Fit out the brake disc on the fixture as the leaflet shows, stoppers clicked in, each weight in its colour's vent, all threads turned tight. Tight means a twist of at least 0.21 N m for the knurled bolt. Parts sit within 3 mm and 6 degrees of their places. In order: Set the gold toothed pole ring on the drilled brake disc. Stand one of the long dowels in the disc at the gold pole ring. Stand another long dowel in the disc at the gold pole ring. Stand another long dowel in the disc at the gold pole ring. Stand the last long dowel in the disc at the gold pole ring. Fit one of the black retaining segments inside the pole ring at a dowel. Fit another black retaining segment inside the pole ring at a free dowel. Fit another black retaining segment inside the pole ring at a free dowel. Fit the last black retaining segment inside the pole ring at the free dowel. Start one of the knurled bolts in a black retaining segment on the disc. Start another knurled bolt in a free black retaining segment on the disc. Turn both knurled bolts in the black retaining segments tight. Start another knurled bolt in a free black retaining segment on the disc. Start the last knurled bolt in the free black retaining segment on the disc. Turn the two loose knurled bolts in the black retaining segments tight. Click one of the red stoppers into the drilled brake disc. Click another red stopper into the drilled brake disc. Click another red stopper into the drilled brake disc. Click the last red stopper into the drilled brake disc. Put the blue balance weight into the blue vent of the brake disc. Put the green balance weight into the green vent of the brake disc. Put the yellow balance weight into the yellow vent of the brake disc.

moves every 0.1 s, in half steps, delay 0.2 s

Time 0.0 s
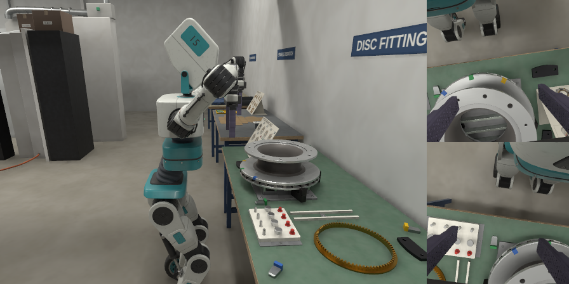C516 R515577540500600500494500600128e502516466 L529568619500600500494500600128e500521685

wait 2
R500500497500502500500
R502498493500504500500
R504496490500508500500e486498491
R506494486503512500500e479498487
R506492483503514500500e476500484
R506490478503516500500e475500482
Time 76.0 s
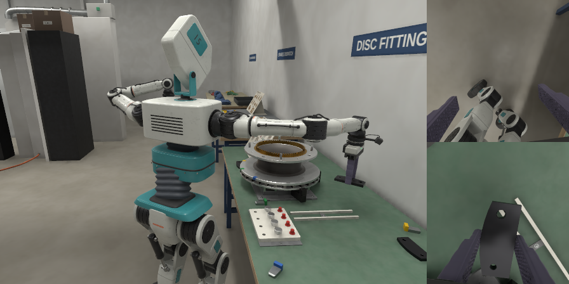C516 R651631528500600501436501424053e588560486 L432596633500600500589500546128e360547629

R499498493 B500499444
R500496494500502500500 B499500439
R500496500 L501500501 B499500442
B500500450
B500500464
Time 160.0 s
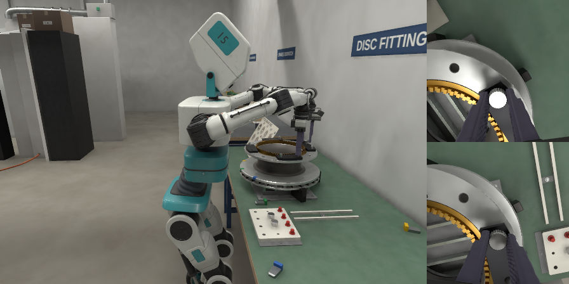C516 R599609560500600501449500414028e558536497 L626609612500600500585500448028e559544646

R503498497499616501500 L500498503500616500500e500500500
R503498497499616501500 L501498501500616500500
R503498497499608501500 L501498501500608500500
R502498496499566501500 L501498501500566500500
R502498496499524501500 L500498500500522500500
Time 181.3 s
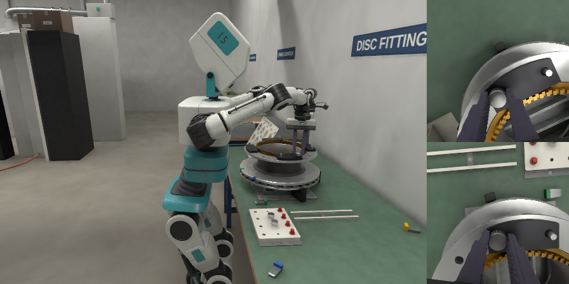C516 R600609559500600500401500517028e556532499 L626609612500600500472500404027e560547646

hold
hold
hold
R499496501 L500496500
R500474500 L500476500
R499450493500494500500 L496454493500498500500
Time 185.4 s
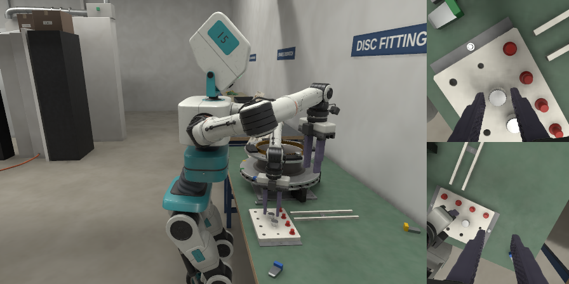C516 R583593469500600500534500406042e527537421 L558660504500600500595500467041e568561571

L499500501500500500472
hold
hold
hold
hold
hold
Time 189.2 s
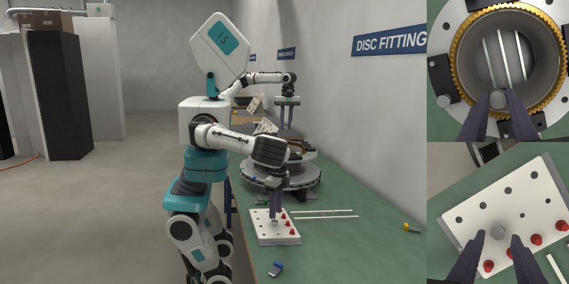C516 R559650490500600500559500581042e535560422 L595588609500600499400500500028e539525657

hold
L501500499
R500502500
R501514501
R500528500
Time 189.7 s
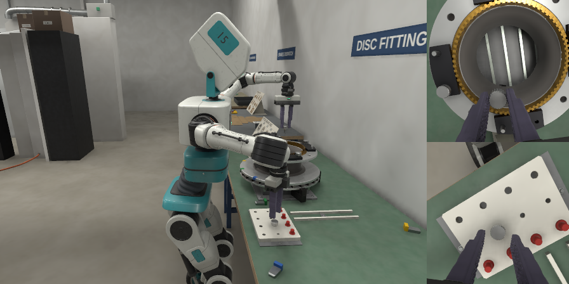C516 R559650490500600500559500581042e535560422 L595588610500600500400500496028e538526658

R500534500
R500534500
R500530500
R500524500
R500514500
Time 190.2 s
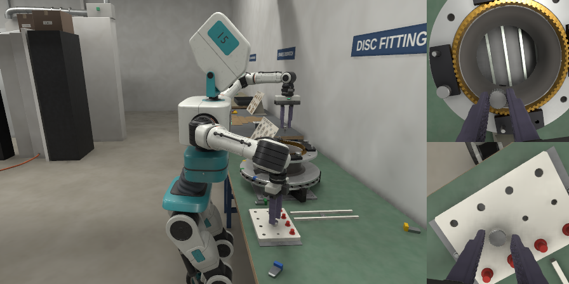C516 R559658490500600500559500581042e537563423 L595588610500600500400500496028e538526658

hold
hold
R499500499500500500472
hold
R500500500
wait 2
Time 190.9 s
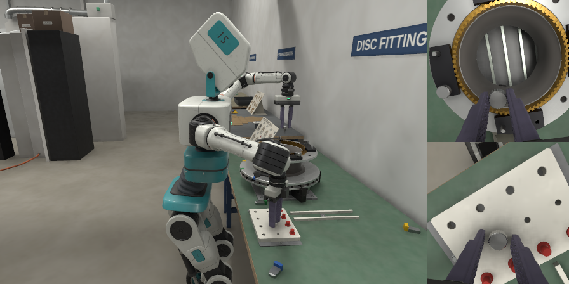C516 R559660490500600500559500581029e537565424 L595588610500600500400500496028e538526658

hold
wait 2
R500480500
R500458500
R500440500
R500430500e492458494
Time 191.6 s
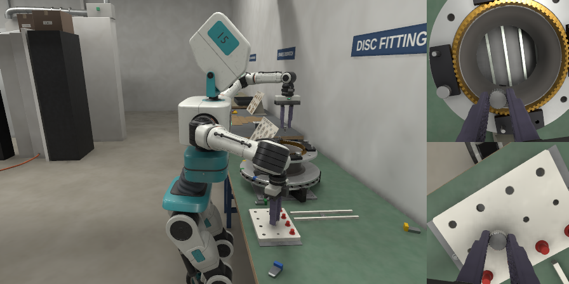C516 R559657490500600500559500581028e537564423 L595588610500600500400500496028e538526658

R500424500
R500426500
R500442500
R500462500
R500480500
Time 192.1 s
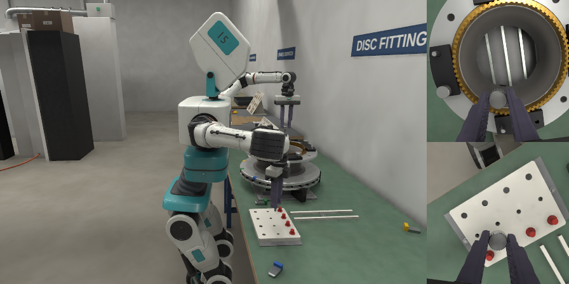C516 R559637490500600500559500581028e533553421 L595588610500600500400500496028e538526658

hold
hold
hold
B500500505
B500500518
R501500501 L499500501 B500500535
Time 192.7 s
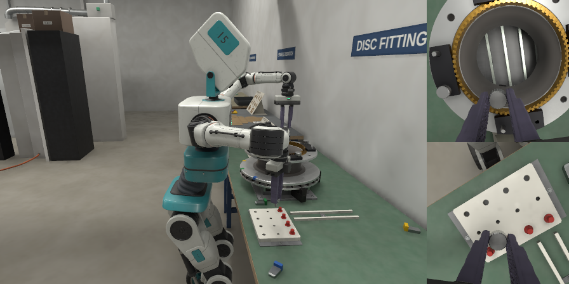C516 R559634490500600500559500581028e533552421 L595588610500600500400500496028e538526658

L498500504 B500500550
B500500558
B500500558
B500500551
B500500538
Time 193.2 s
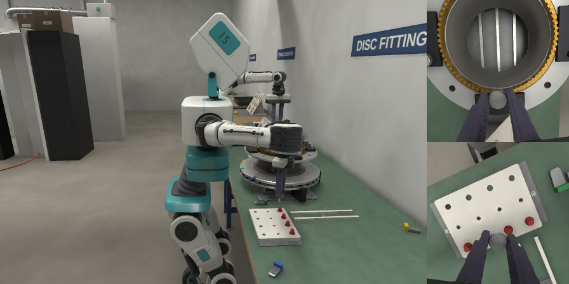C516 R566634503500600500546500589028e551552430 L584588627500600500402500481028e520526666

B500500521
hold
L502498496
R499500499
L500500500
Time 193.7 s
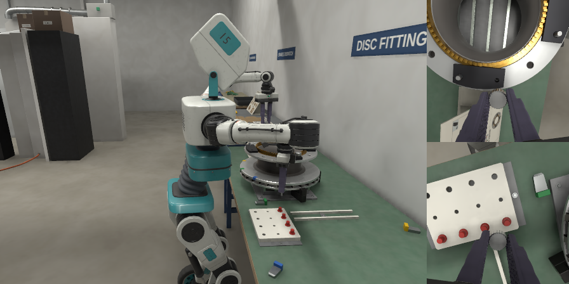C516 R571634513500600500535500594028e564552440 L573588639500600500405500470028e505526670

hold
hold
hold
R495482513500488500500 L497516503500494500500
R491462531500476500500 L496536507500486500500
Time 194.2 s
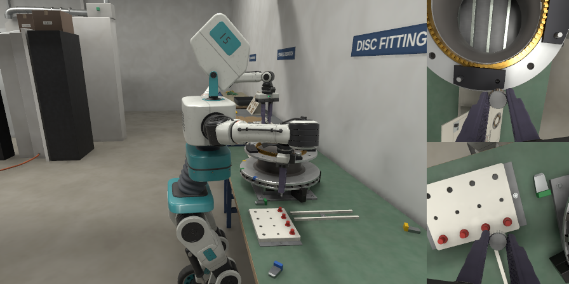C516 R570635513500600500536500593028e563553440 L574588638500600500405500470028e505526670

R486440546500462500500 L494552511500478500500
R482426559500452500500 L495556513500476500500e497534517
R477422569500444500500 L494546508500482500500e498532516
R474422574500442500500 L496532507500486500500
R470426578500440500500 L498516504
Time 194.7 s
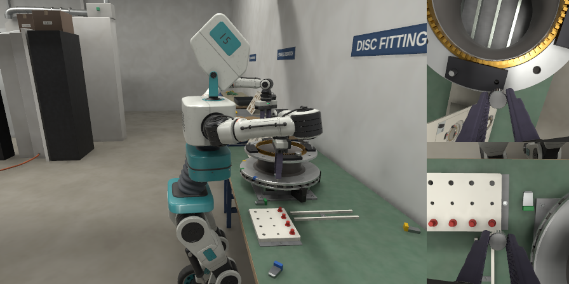C516 R567620525500600500503500600028e568546448 L572600641500600500411500455028e505531672

R467432581501440501500e516460587
R464440587501440501500
R461448592500440500500
R462458597500440500500
R462470600501440501500
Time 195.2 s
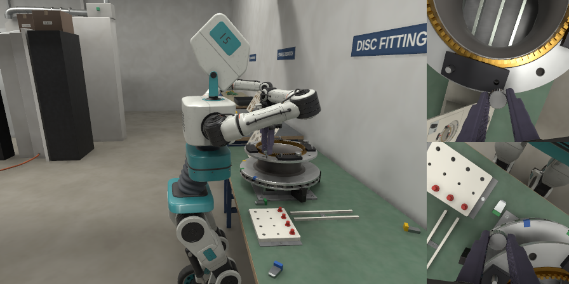C516 R557601548500600500447500585028e574535472 L572603641500600500413500451028e504533674

R466488604503442500500e492496607
R472504607503442500500e486504604
R482518600503446500500
R492530588501452499500
R500530564501464499500
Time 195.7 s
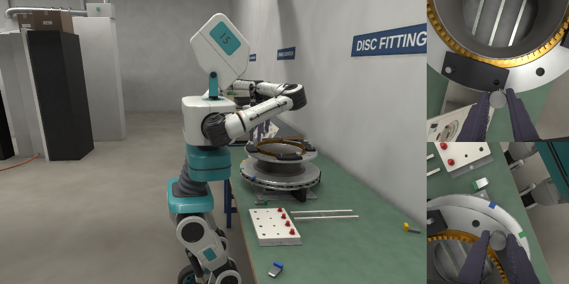C516 R548597576499600499409500542028e573533503 L572603641500600501413500451028e504533673

R503522541504478499500
R505512520504490499500
hold
hold
hold
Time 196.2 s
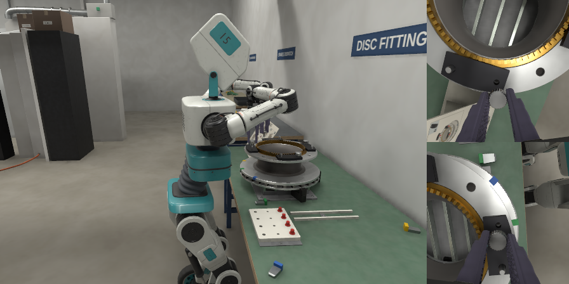C516 R548602589500600500402500519028e570539517 L572602641500600500413500451028e504533673

R500502494500486500500 L503502494500484500500
R497504489500470500500 L506504489500468500500
R498504486500462500500 L507504485500462500500
R498506486500462500500 L507504485499464499500
R499510490499474501500 L504508490499476499500
R502512496497488500500 L502512496500488500500
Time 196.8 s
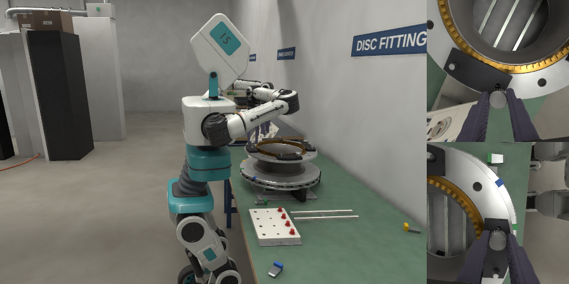C516 R547603587500600501400500500028e571540516 L573603639500600500424500434028e506532673

R501512499 L501514499
R500514500 L500514500
R500516500 L500514500
R499516499 L500514500
L500510500
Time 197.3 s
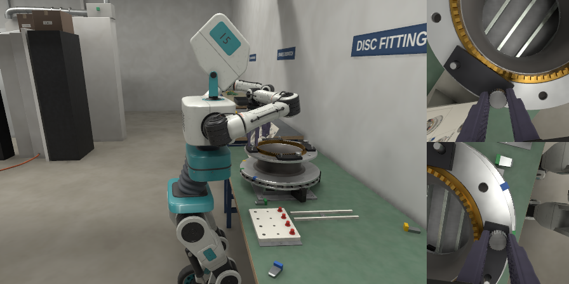C516 R547606586500600500401500487028e572542515 L574607638500600500433500426028e507533672

R499506499500500500500
hold
hold
R499506499500548500500 L499504499500550500500e500500500
R500506500500598500500 L499504499500598500500
R499506499501614499500e494474494 L499504499500614500500
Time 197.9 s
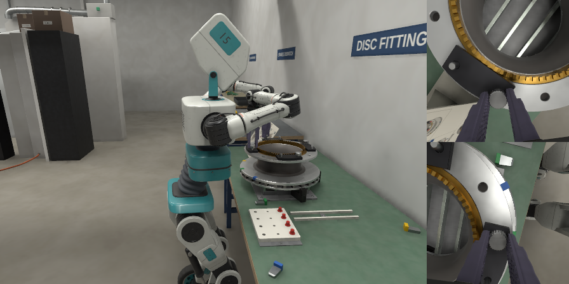C516 R547608586500600500400500492028e572542515 L574608638500600500429500430028e508534673

R499504499501614499500 L499504499500618500500
R499504499500614500500 L500504500500618500500e503510503
R499504499499614501500 L500504500500616500500
R499504499500616500500 L500504500500616500500
R499504499500616500500 L501504499500618500500e501508501
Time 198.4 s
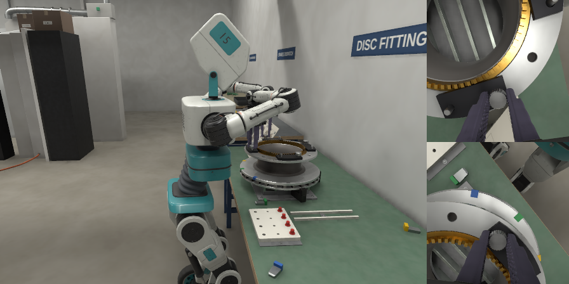C516 R547608586500600500446500584028e570536514 L574608638500600500405500531028e508537674

R499504499500616500500e486470500 L501504499500618500500
R499504499500614500500 L501504499500616500500
R499504499500614500500 L501504499500616500500
R499504499500616500500 L501504499500618500500e501506501
R499504499500616500500 L501504499500618500500
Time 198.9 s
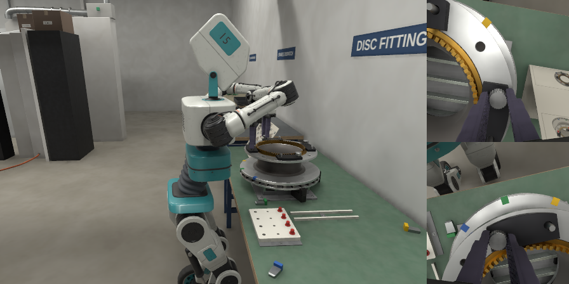C516 R547608586501600500550500586028e567528514 L574608638500600500485500599028e508540675

R499504499500614500500e479464501 L503504497500618500500
R499504499500614500500 L503504497500616500500
R499504499500616500500 L503504497499616499500e501506501
R499504499500616500500 L503504497499618499500
R499504499500614500500 L502504496499618499500
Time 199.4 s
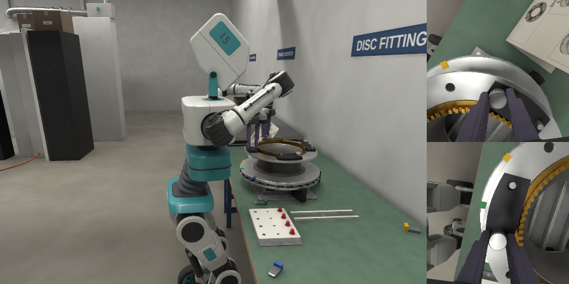C516 R547608586500600500600500505028e562521515 L574608638500600500575500566028e509541675

R499504499500614500500e462462509 L502504496499618499500e499506501
R499504499499614499500 L502504496499618499500
R500504500499614499500e477480508 L502504496499616499500
R500504500500614500500e496496501 L502504496499616499500
R501504499499614499500e499500501 L500502497500618500500
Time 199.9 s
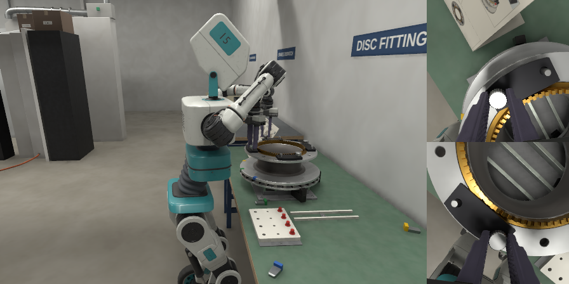C516 R547608586500600500540500408028e553511517 L574608638500600500587500451028e509543675

R501504499499614499500e501502501 L500502497500618500500
R501504499499614499500e501502501 L500502497500618500500
R501504499500606500500e497498503 L500502497500608500500
R501504499500566500500 L500502497500566500500
R501502499499524499500 L500502497500524500500
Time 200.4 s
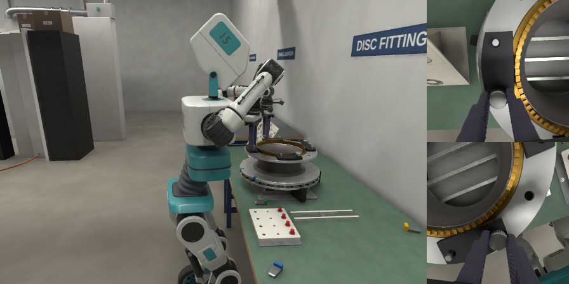C516 R547608586500600500437500422028e552511517 L574608638500600500495500400028e509545676

hold
hold
R501504499500500500511 L499504499499498501511
hold
L499504499500500500500
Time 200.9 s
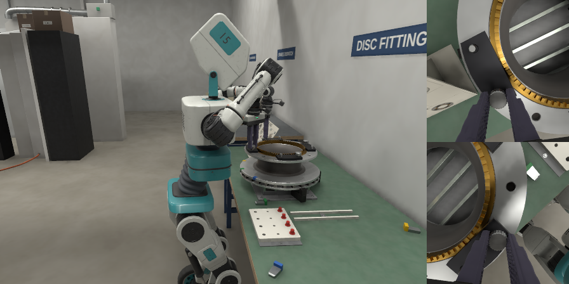C516 R547608586500600500423500436028e551510517 L574608638500600500475500403028e509545676

hold
hold
L500500500
R499498501500490500500 L500498500500490500500
R499500501500450500500 L500498500500450500500
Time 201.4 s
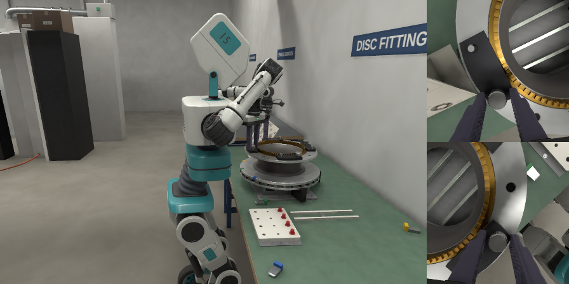C516 R547609586500600500423500436039e552510517 L574609638500600500475500403039e509545676

R500500500500406500500 L501500501500406500500e499494499
R500500500500388500500 L501502501500386500500
R500500500500384500500 L500500500500384500500
R500500500500384500500 L500500500500384500500e499490499
R500500500500384500500 L500500500500384500500
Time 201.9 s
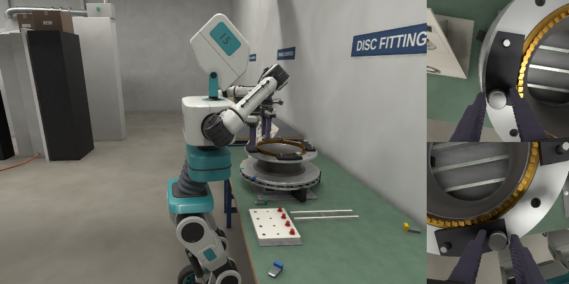C516 R547609586500600500495500400039e559518515 L574609638500600500555500416039e509545676

R500500500500384500500 L500500500500384500500
R499502501500384500500 L500500500500384500500e499492499
R499502501500384500500 L500500500500384500500
R500500500500384500500 L500500500500384500500e499490499
R500500500500384500500 L500500500500384500500
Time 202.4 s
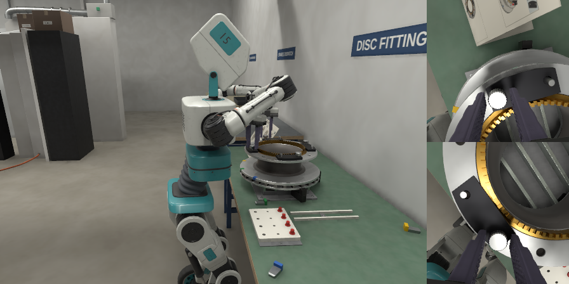C516 R547609586500600500588500453039e566528514 L574609638500600500599500513039e509542675

R500500500499384501500 L500500500500384500500
R500500500499384501500 L499500499499384501500e496490498
R500502500500384500500 L500500500499384501500
R500500500500384500500 L501500501500384500500
R500500500500384500500 L500500500500384500500e500492497
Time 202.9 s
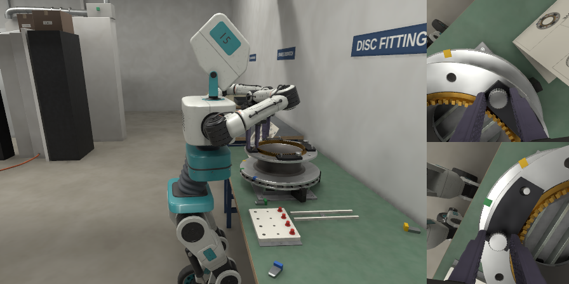C516 R547609586500600500581500559039e570536514 L574609638500600500531500595039e508540675

R500502500500384500500 L500500500500384500500
R500500500500384500500 L500500500500384500500e497488497
R500500500500384500500 L499502499500384500500
R499500501500384500500 L500500500500384500500
R499500499500384500500e503512503 L500500500500384500500e497488497
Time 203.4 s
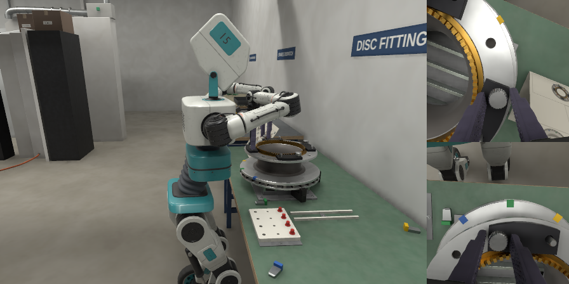C516 R547609586500600500493500600039e572542515 L574609638500600500436500577039e508538674

R500500500500392500475 L500500500499392499475
R500500500499434499500 L500498500499434499500
L500500500499478501500
R500500500500498500500
hold
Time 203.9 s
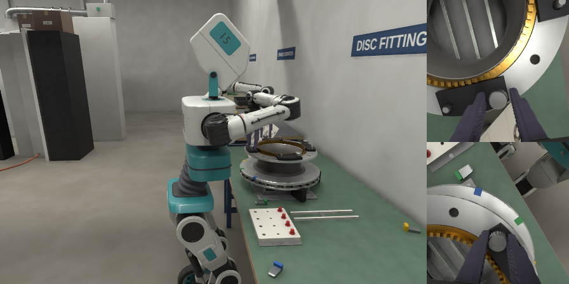C516 R547609586500600500420500560028e573546515 L574609638500600500400500501039e508536673

hold
R500500500500508500500 L501500501501508499500
R500500500500550500500 L501500501501550499500
R500500500500594500500 L501500501500594500500e501506501
R500500500500612500500 L501500501500612500500
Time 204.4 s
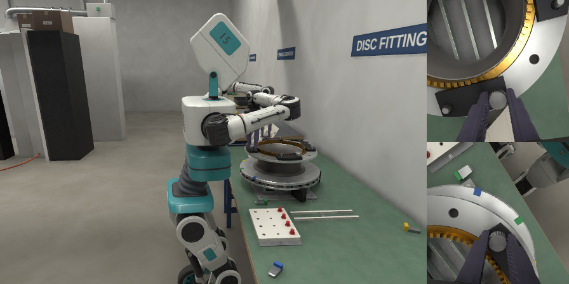C516 R547609586500600500425500566028e573546515 L574609638500600500400500509028e508536673

R500500500500616500500 L501500501500616500500e500508503
R500500500500618500500 L501500501499618499500
R500500500500616500500 L503500500499618499500e500508503
R501500499500616500500 L503500500500616500500
R501500499500616500500e490470498 L503500500499616499500
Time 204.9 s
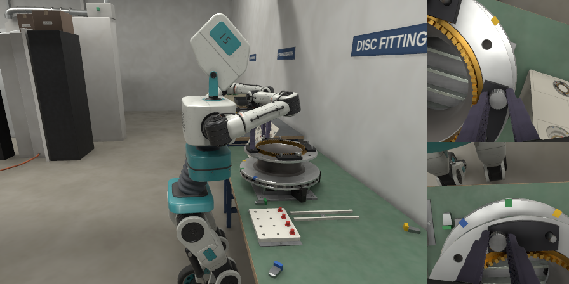C516 R547609586500600500534500594028e571540515 L574609638500600500472500596028e508539674

R501500499499616499500 L501500499499616499500
R500500497499616499500 L501500499499616499500e499504501
R500500497500616500500 L501500499499618499500
R500500497500616500500 L501500499499618499500
R500500497499616499500 L501500499499616499500e501506501
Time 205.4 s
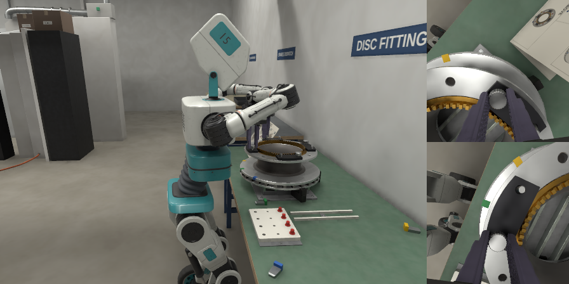C516 R547609586500600500599500510028e569532514 L574609638500600500575500566028e508541675

R500500497499616499500 L501500499499616499500
R499500499500616500500 L501500499500616500500
R497500497500616500500 L500500497500616500500e503506500
R497500497499616499500 L500500497499616499500
R497500497500616500500 L500500497500616500500
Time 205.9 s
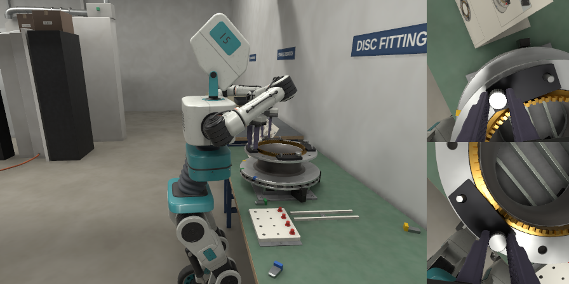C516 R548609586500600501552500415028e564524514 L574609638500600500592500462028e509543675

R499500499500616500500e469460508 L500500497500616500500e500504500
R499500499500616500500 L500500497500618500500
R497500500500616500500 L499500499500618500500
R497500500500608500500 L499500499499608501500e500502500
R497498500500566500500 L499498499499566501500
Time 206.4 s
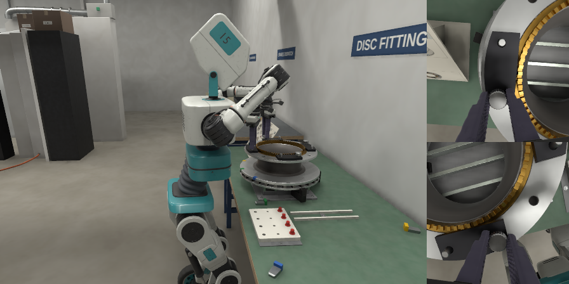C516 R547609586500600500455500411028e558516516 L574609638500600500516500401028e509545676

R499498501500522500500 L499498499500522500500
hold
hold
R499498501500498500511 L499498499500500500511
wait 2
R499498501500500500500
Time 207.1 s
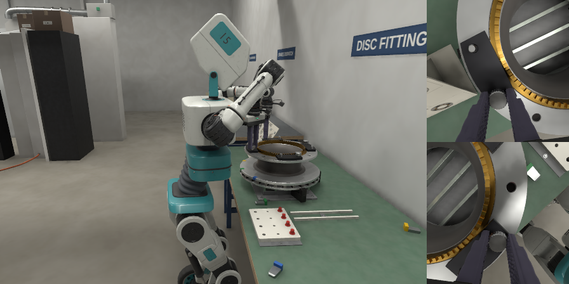C516 R547609586500600500423500436028e553511517 L574609638500600500475500403028e509545676

hold
hold
R501502499500472500500 L501502501500472500500
R501502499500424500500 L501502501500424500500
R501500499499394501500 L500500500500394500500e497494500
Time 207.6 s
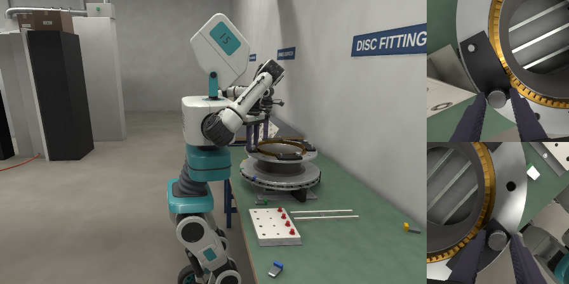C516 R547609586500600500425500434039e553511517 L574609638500600500478500402039e509545676

R500500500500386500500 L500500500500386500500
R500500500500384500500 L500500500500384500500
R500500500500384500500 L500500500500384500500e499492499
R500500500500384500500 L500500500500384500500
R500500500500384500500 L500500500500384500500
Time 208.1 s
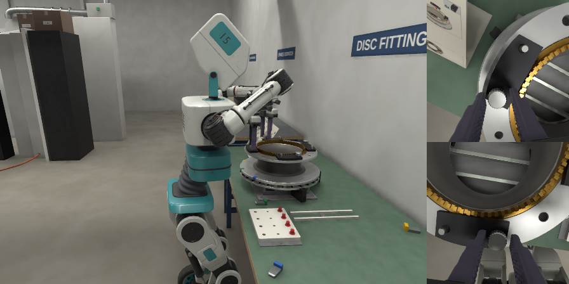C516 R547609586500600500529500404039e563522515 L574609638500600500579500439039e509544675

R499500501500384500500 L499500501500384500500e499490499
R500500500500384500500 L500500503500384500500
R500502500500384500500 L500500500500384500500
R500502500500384500500 L501500499499384501500e499492499
R500500500500384500500 L500500500500384500500
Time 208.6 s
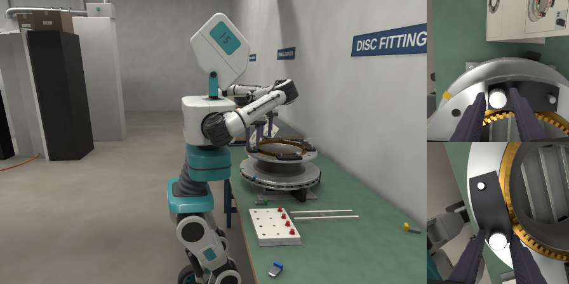C516 R547609586500600500599500485039e568531514 L574609638500600500589500545039e509542675

R500500500499384501500 L500500500500384500500e497488497
R500500500499384501500 L500500500500384500500
R500500500500384500500e506518500 L500498500500384500500
R500500500500384500500 L500500500500384500500
R500500500500384500500 L500500500500384500500e496488498
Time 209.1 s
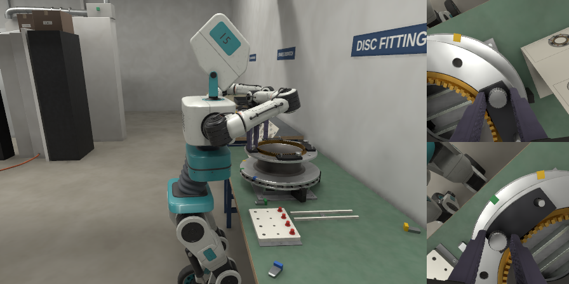C516 R547609586500600500565500576039e571538515 L574609638500600500509500600039e508540674

R499500501500384500500 L500500500499384499500
R500500500500384500500 L499500499499384499500
R499500499500384500500 L500500500499384501500e500490497
R500500500500386500500 L500500500499384501500
R500500500500412500475 L500500500500410500475
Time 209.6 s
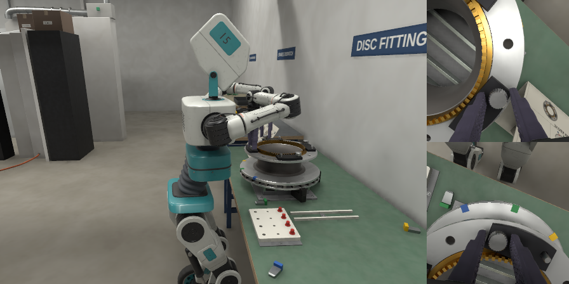C516 R547609586500600500460500592039e572543515 L574609638500600500414500551039e508538674

R500500500499458499500 L500500500500458500500
L500500500
hold
L500500500500500500500
hold
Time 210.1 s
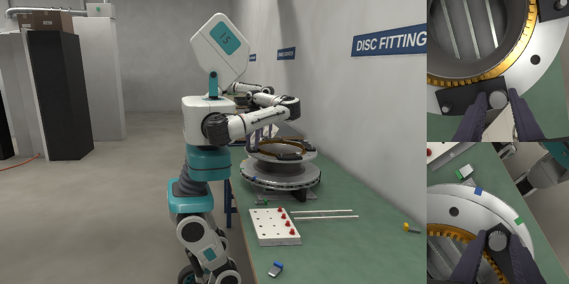C516 R547609586500600500420500560028e573546515 L574609638500600500400500502028e508537674

R500500500500526500500 L500500500500526500500e499498499
R500500500500574500500 L500500500500574500500
R500502500500606500500 L500500500500606500500e500508503
R500502500500616500500 L500500500500616500500
R500502500500616500500 L500500500500618500500e500508503
